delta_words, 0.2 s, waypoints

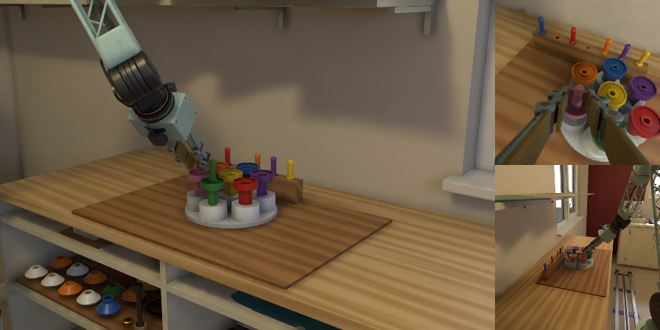R -129 394 1441, 29 70 65, 91 0 -41, 32. Base. Camera 1423, 0 27 96, 100 0 0

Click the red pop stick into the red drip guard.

R up 19 tipaway 0 B500500500
